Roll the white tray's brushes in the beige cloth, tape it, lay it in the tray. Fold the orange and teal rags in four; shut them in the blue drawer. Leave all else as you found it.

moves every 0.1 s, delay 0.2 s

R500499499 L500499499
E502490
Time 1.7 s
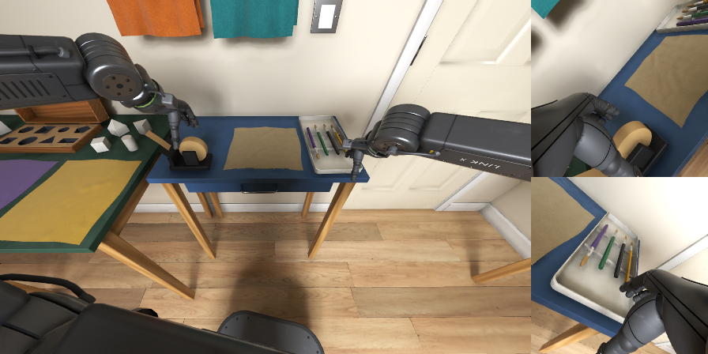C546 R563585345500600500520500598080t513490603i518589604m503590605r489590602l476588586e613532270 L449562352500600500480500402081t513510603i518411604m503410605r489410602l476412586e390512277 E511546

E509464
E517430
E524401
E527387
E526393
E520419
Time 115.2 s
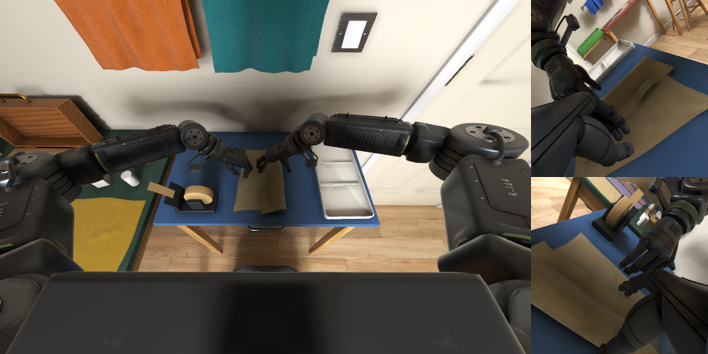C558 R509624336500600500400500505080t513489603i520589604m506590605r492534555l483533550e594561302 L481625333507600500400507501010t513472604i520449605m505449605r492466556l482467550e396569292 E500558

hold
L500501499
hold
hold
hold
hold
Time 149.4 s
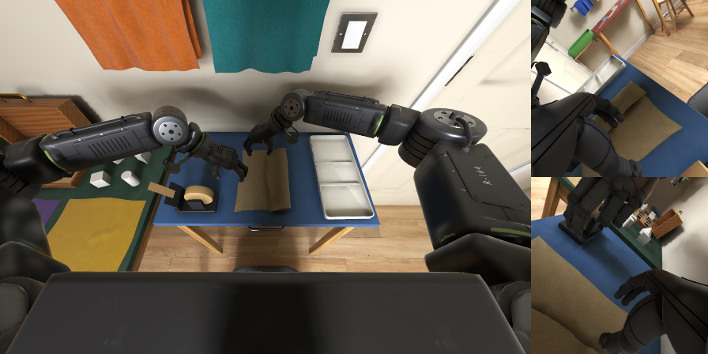C558 R495614349500600499400500505053t513507605i520573606m505573605r492534556l482533550e579560310 L477608320499600500400499505054t512494605i520428605m505428605r492467555l482467550e389559288 E500558

R487509503 L519520495
R490512501 L517521496
R493514500 L514523496
R496515500 L510523497
R497515499 L506521498
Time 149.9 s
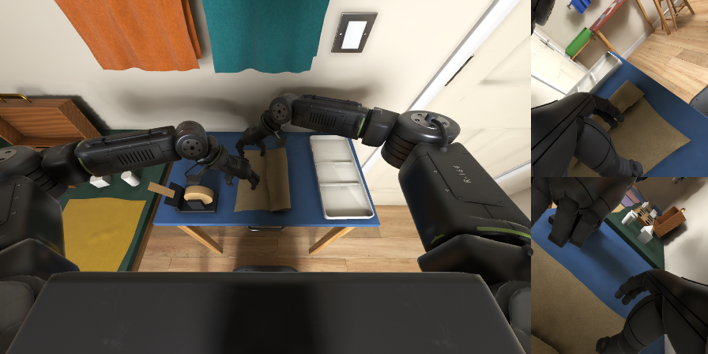C558 R489619350500600500400500504055t513506605i520573606m505573605r492533556l482533550e573563311 L484617318499600500400499505054t512494605i520428605m505428605r492467555l482467550e394565292 E500558

R499514499 L504517499500500500500
R500511499 L502512499
R500507499 L501508499
Le501498502
hold
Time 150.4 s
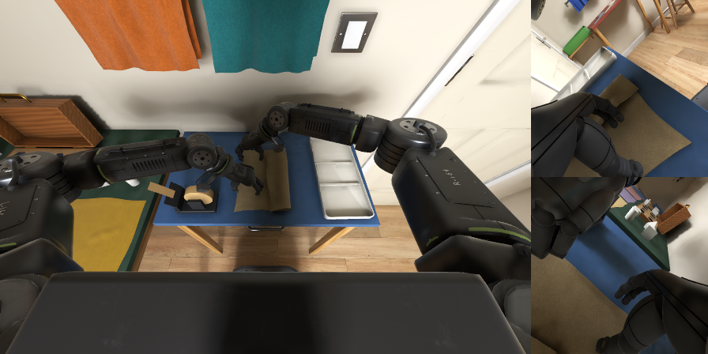C558 R488625350500600500400500504055t513506605i520573606m505573605r492533556l482533550e572566311 L486625318499600500400499505054t512494605i520428605m505428605r492467555l482467550e396568292 E500558

R501499499
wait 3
R501500499 L501500499
R501501499 L501501499
R502503499 L502503499
R502504499 L503504499
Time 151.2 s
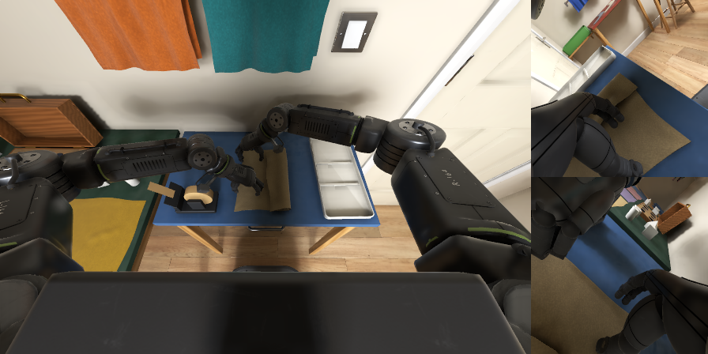C558 R488625350500600500400500504055t513506605i520573606m505573605r492533556l482533550e572566311 L486625318499600500400499505054t512494605i520428605m505428605r492467555l482467550e396567293 E500558

R502504499 L503505499
R502505499 L502505499
R502505499 L501505499
R501505499 L501505499
R501505499 L501504499
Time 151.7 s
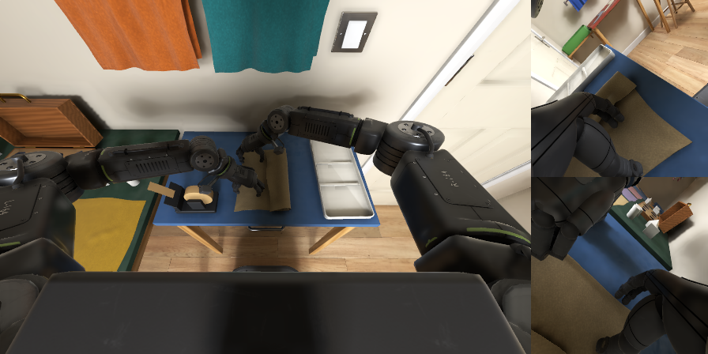C558 R489627350500600500400500505055t513506605i520573606m505573605r492533556l482533550e572567310 L487627318499600500400499505054t512494605i520428605m505428605r492467555l482467550e397569293 E500558

R500504499 L501504499
R500503499
L501502499
R501501499 Lm500499500
hold
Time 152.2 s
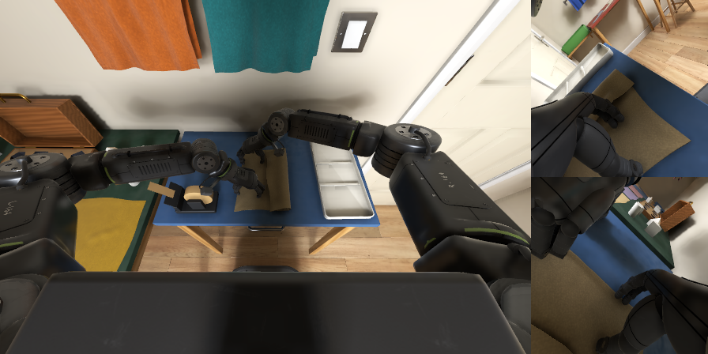C558 R489629351500600500400500504054t513506605i520573606m505573605r492533556l482533550e571569310 L487629318499600500400499505054t512494605i520428605m505428605r492467555l482467550e397569293 E500558

Rm501500501
R500501499
Lt501499499
Rt500503500i500498500m500497500 Li500503500m500502500
R502501499t500509500i500493500m500492500 Lt500493500i500509500m500508500
Rt500512500i500489500m500488500 L501501499t500488500i500512500m500512500
R503501499t500511500i500489500m500488500 L502501499t500487500i500512500m500512500
R503501499t500503500i500495500m500499500 Lt500498500i500501500m500499500
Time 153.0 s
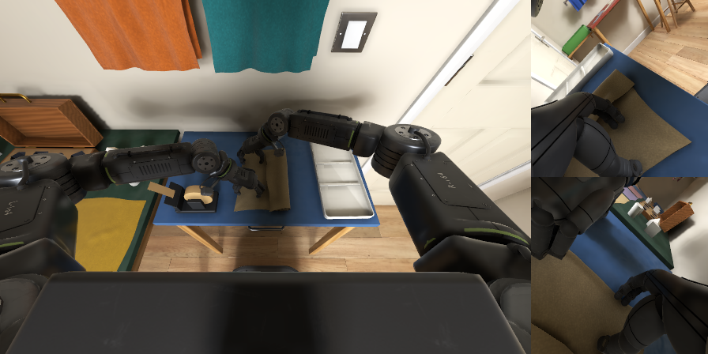C558 R489629351499600500400499505043t513512605i520568606m505567605r492533556l482533550e572569310 L487629318500600500400500505043t512490604i520434605m505434605r492467555l482467550e397570293 E500558

R503501499t500505499i500497499m500498499r500500499l500500499 L502501500t501494500i500502500m500501500r500500499l500500499
R503501499t501510498i500495499m500495499r500500497l501500498 L502501500t501490498i499505499m500504499r500500497l500500498
R503501499t501510498e500497501 L503501499l501500498
R504501499t501508498i499495499m500495499l501500498 L503501499t501491498i499505499m500505499l501500498
Rt500506499i499495499m500496499r500500498l501500498 L503501499t500495499i500504499m500504499r500500498l501499498
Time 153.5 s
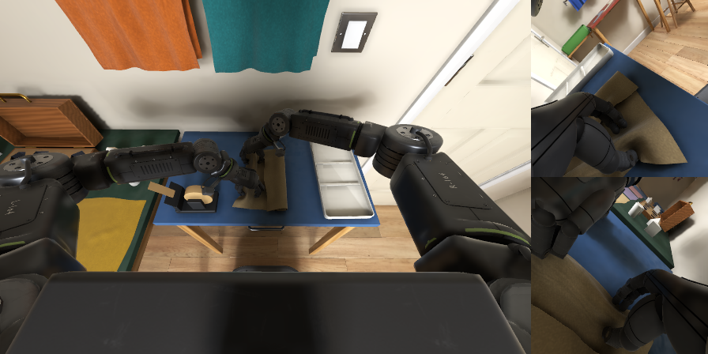C558 R490629351500600500400500505023t513523603i520560605m505558604r492533554l482533549e572568310 L488629318499600500400499505023t513477603i519442605m505442604r492467553l482467548e398570294 E500558

R503501499r500500498 Lt500496500i500504500m500503500r500500498l500500498
R503500499i500497500r500500498l500500498 L503500499r500500498l500500498
R503500499t500503500i500497500m500497500r500500498l500500498 Lt500497500i500503500m500502500r500500498l500500498
R503500499r500500498 L503500499i500503500m500502500r500500498
R503500499t500500501r500500498l500500498 Lt500500501r500499498
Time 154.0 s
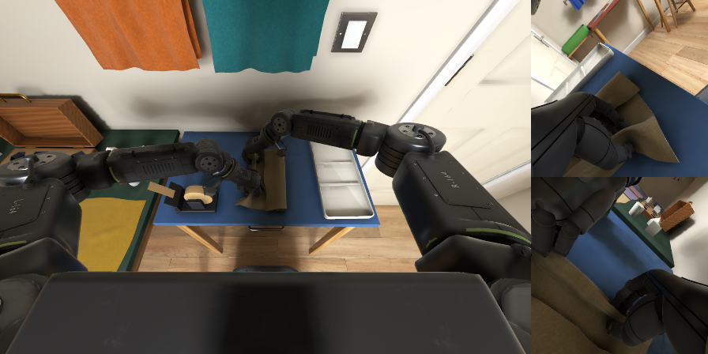C558 R491629350500600500400500505013t513529602i519555604m505554603r492533551l482533546e573568310 L489629318499600500400499505013t513472603i519446604m505446604r492467550l482467545e399570295 E500558

Rt500498501i500499501m500500501r500501498l500501499 L502500499t500502501i500501501r500499499l500499499
Rt500497501r500501500 Lm500500501r499498500l500499500
Rr500502501l500501501 Lt500502501r499499502l500500501
Rr500501502l500500502 Lr500500503l500501502
Rt499498500r500500502l500500502 Lm500501500l500501503
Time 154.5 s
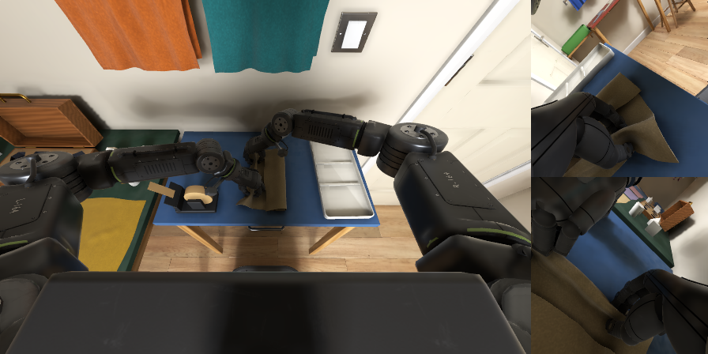C558 R492629350500600500400500505012t513528603i519554605m505553604r492534550l482534544e574568310 L489629318499600500400499505012t512472604i519449605m505447604r491465549l482466544e399570295 E500558

Rt499500500m500499500r500500502l500499502 Lt500499500i500501500m500502500r500500503
Rt500507498i500496499m500496499 L501501499t501492498i500504499m500505499r500500501
R502501499t502515495i499492497m500492497r500500499l500500499 Lt502485494i499508497m499508497r500500499l501499499
Rt502518493i499490497m499491496r500500498 L502501499t502481492i499510497m499510496r500500498l501499498
R503500499l501501498 L503500499t502486494r500500498
R503499499r499500498l501501498 L503499499r500500498l500500498
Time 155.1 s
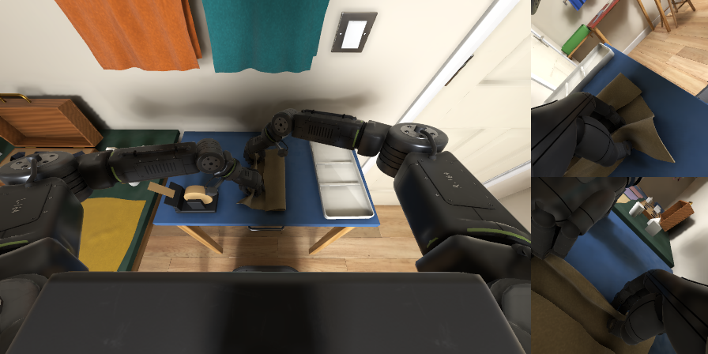C558 R492629350500600500400500505000t514535601i519549603m505547603r492535551l482533546e574568310 L490629318499600500400499505000t513465602i519453603m505452603r492466552l482466547e399570295 E500558

R504499500t501510496i499494498m500495498r499500498 L503500499t502487495i499507498m500507498r500500498
Rt501511496 L503500499t502486494r500500498l500500498
R503500499i499493498r500501498l500501499 L503500499i499508497m500507497r500499498
Rt501511495m500494498 Lt502485494i499509497m500507497l500499499
R502500499t501512495i499492498 L502500499
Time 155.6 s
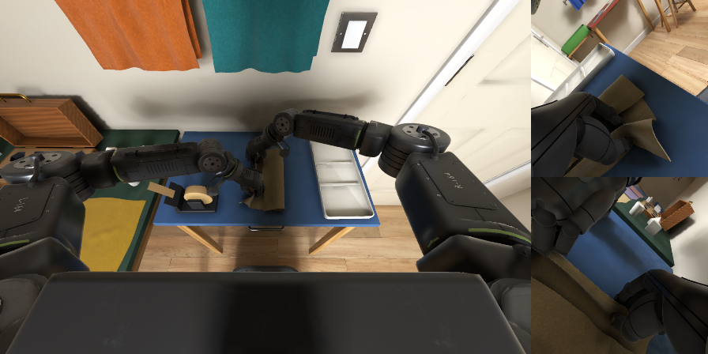C558 R493629351500600500400500504000t514537601i519548604m505546603r491534549l482534544e575568310 L491629318499600500400499505000t513465602i519454604m505454604r492466549l482466544e400570296 E500558

Rm500493498r500501499l500500499 Lr499499499
Ri499491497 Lt501484493m499508496
R501500499t501513494m499493497 Lt501483493i497509496
Rt501514494i499491497m499492497
Lm500508496
Li498510496
Rt501515493i498490496m500492496
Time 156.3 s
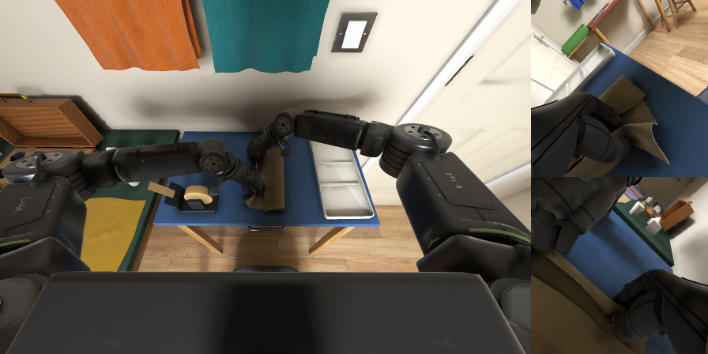C558 R494629350500600500400500505000t515537602i520547605m505545604r492536547l482535542e575568309 L491629318499600500400499505000t513465603i519454605m505455604r491464547l482465543e401571296 E500558

hold
R501498499 L501499499
R501496499 L501497499m499509496
R501493499 L502494499
R501491499 L502491498
R502489499 L503489498
R503488499 L503488499
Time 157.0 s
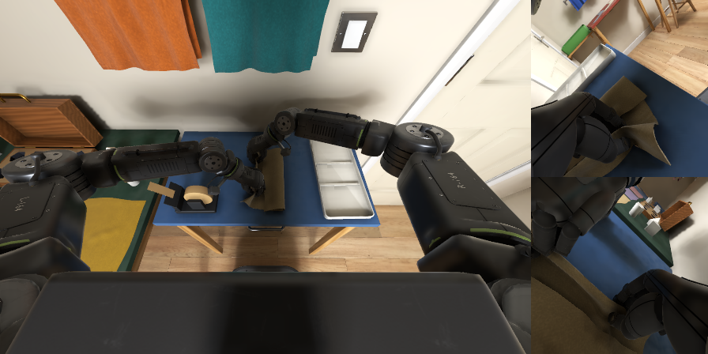C558 R494627350500600500400500504000t515537602i520547605m506544604r492536547l482535542e576567309 L492627318499600500400499505000t513465603i519454605m504455604r491464547l482465543e401570296 E500558

R504487499 L505488499
R505488499 L505488499
R505488499500500501500 L506489499500500501500
R506489499500500502500 L507489499500500503500
R506489499500500503500 L508490499500500504500
